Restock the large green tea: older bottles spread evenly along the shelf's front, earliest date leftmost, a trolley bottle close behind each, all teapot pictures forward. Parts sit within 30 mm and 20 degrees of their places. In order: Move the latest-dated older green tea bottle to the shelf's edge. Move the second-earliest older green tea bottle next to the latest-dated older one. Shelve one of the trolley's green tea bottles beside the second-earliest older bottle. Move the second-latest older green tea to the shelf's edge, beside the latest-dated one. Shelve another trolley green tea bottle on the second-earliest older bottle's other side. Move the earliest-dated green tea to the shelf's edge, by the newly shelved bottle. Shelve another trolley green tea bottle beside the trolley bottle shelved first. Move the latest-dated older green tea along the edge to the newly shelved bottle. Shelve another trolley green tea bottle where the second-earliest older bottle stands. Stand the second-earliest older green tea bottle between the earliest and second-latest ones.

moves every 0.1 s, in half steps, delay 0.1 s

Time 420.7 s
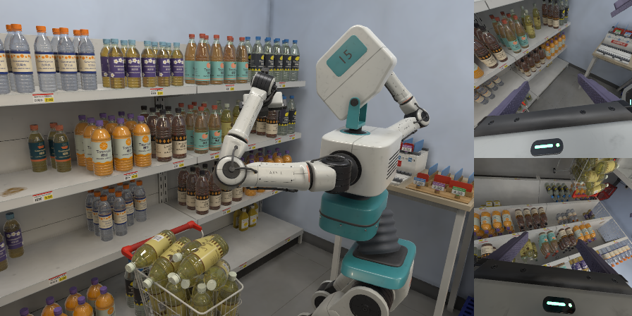C516 R606546649425563520444457429128e703561625 L525557569509557582599491496128e494578474

hold
E490490
E468467
E443441
E431428
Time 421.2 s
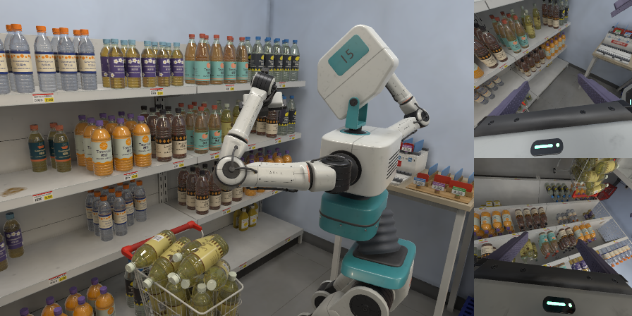C516 R606546649425563520444457429128e703561625 L525557569509557582599491496128e494578474

E440438
hold
hold
hold
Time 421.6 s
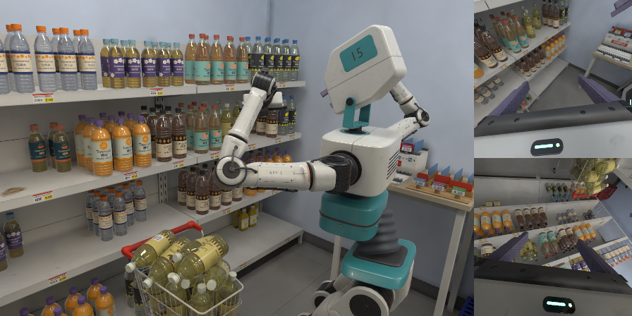C516 R606546649425563520444457429128e703561625 L525557569509557582599491496128e494578474

hold
hold
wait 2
R491498498498498503460 L506492499505502496460
R482496497495496506460 L513482500509506492460
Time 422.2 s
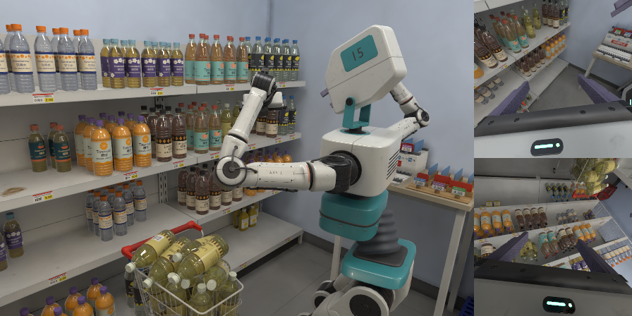C516 R606546649425563520444457429128e703561625 L525557569509557582599490495128e494578474

R466492495493494512460 L520470500515512486460
R453490493490490517500 L529460501520516483500
R443488493489488522460 L531452498523516479500
R440484493488486523465 L534450498524518478460
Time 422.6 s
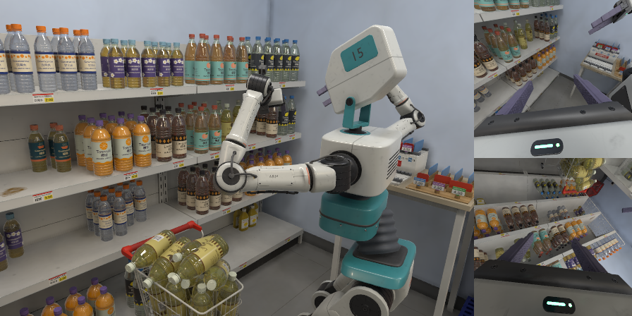C516 R597544647418556511454447429091e701563629 L530550569523544587597480484097e494582473

R437482491487486525500 L534450498525518476478
R433482490487486525500 L534450498525518476500
R436482490487486525500 L534450495527518477500
R440482493487488525500 L534448495525518479500
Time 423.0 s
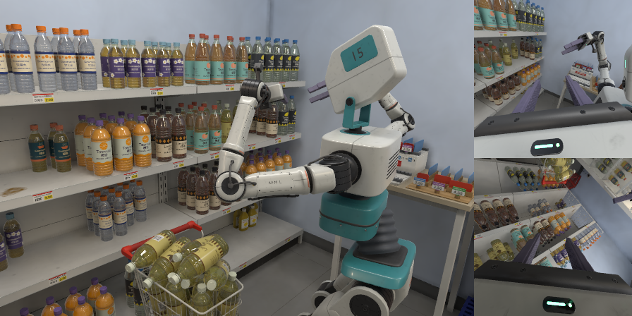C516 R583540645408540497473433431066e695569638 L538538568541521589589469467066e495589475

R450476498487490525500 L531448495524518478500
R456474502485492524500 L531448495525518476500
R462472507485496524500 L532450494527518477500
R468468509484498525500 L532450494525518479500
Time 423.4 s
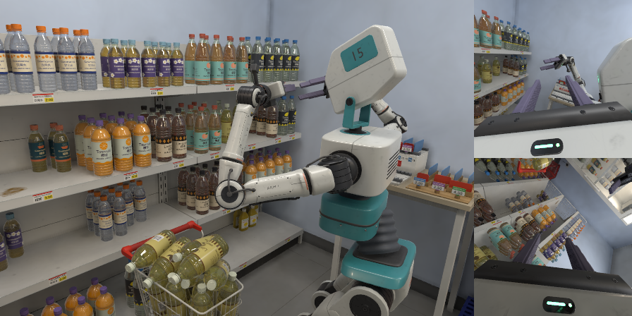C516 R572535645403522486491422438066e689574643 L545527567554496584577462448066e495596481

R472466511484500525500 L532448491524518478500
R472468514484500525500 L529448491524516478500
R472470514484500525500 L526450492525516476500e517534555
R473468513484500525500 L523450489525516476500
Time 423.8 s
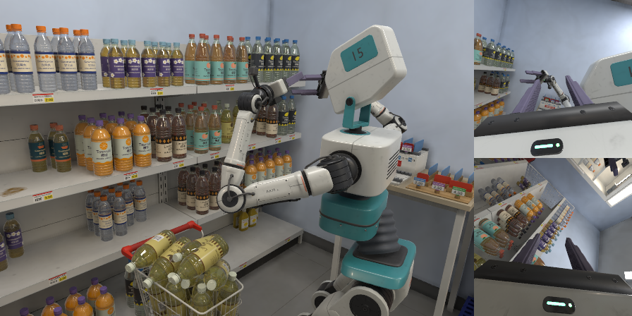C516 R565528648401501484507414449066e689574644 L551515565562472573563462432066e497603489

R475468514484500525500 L505454484523514475500
R475468517482500524500 L482460477522510474500
R481466523482502524500 L460466470520506470500
R485466531481506526500 L445470464518504466500
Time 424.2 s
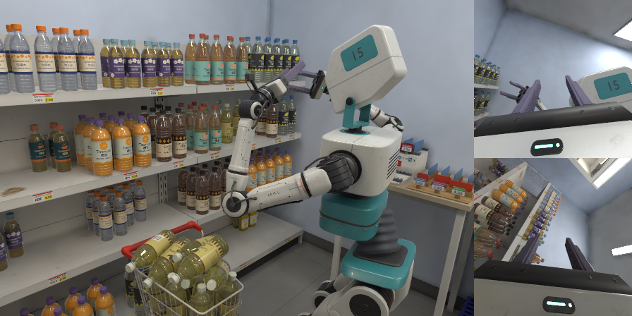C516 R560521651403480485524411460066e686576646 L550506561560447560548464420066e502612499

R492468534481508523500 L439472462518504466500
R495472536479508522500 L436472462518504466500
R499470539481508523500 L435472464517502467500
R498470536482508521500 L437472464517502467500
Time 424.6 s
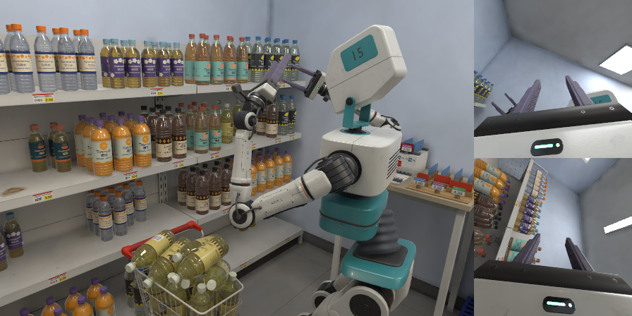C516 R558514659408462495538412472066e684577647 L536499552545426550536464414066e507621501

R498472533483508520500 L441474466515502469500
R497476530484508518500 L445478470516502472500
R498480533483508517500 L444478468516502472500
R500482540481508519500e449558522 L439478465517502467500
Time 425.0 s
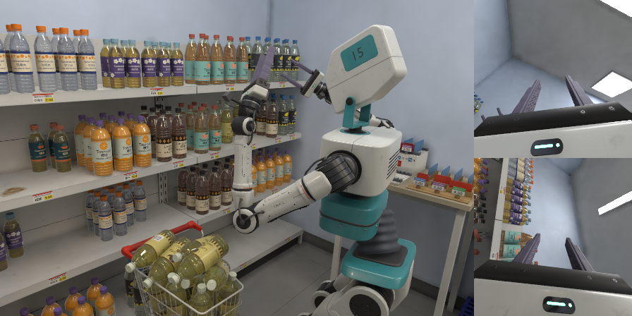C516 R558508667414449507549415481066e680580650 L523494545527412540527467409066e510626502

R503478540479508519500e438566524 L436476462518502466500
R501486543475508517500e436564520 L433476463518504466500
R502488541476510515500e438554514 L432480464515504466500
R503490540475510514500e438548509 L430486463515502466500
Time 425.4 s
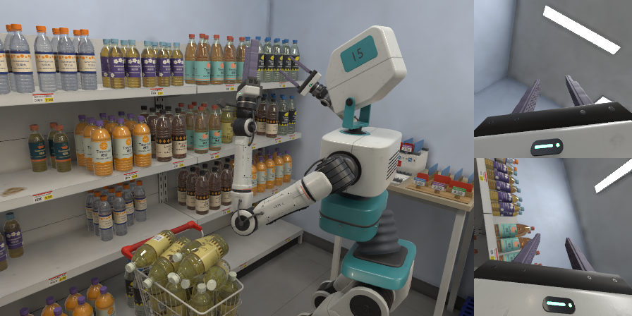C516 R558505676422441521559419492066e668593655 L508489537504404528517473405066e509626498

R503494540472508514500e438542506 L429498465513502465500e478476432
R503494542472508514500e434538506 L425514470510502463500
R502494534479508512500e443528503 L441518479507502470500
Re474510501 L472510491
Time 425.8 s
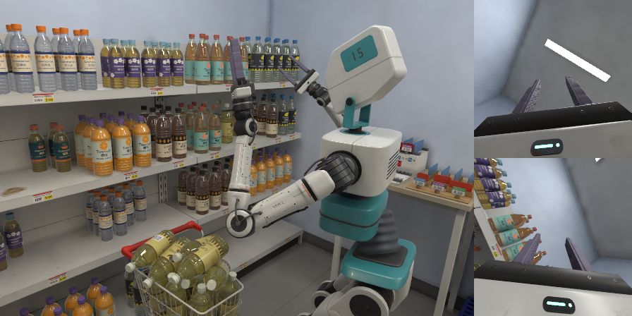C516 R559503685430439538567425504066e654602656 L493489530479404519509478403066e505621483

R502500504
R503500500500500500500
hold
R500498507493502502500 L482508494500500490500
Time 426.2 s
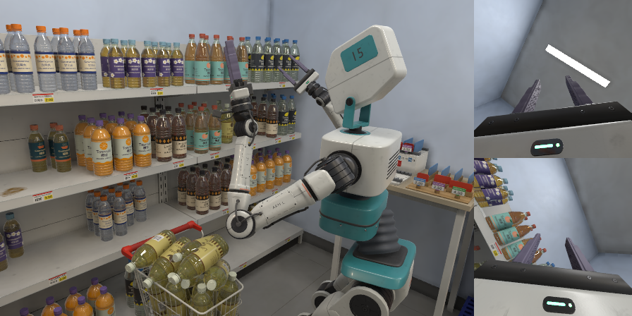C516 R559503686431439540568427505066e651603656 L491490529476405519508479403066e505621482

R499498524482504507500 L450522483503502475500
R497500530477504508500 L428532476506502465500
R494504525474504505500 L422534474506502462500
R490508520470502503500 L423536476505502464500
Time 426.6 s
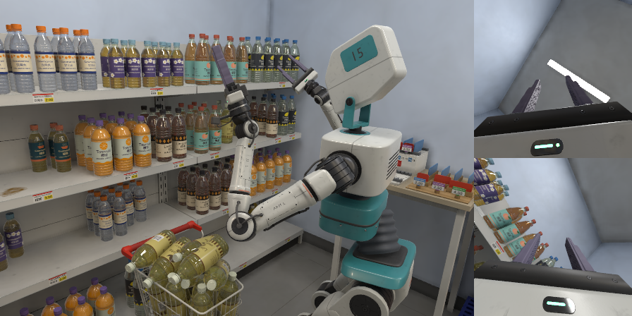C516 R558503691435443550571431513066e645604657 L479495525458411517502481402066e505621477

R486512512470498503500 L423536473506502462500
R484516511470496500500 L426536475506504462500e495484476
R484516508470496500500e460488500 L432536477505504464500e493480475
R483514503470494500500e460488500 L441534479502506464500
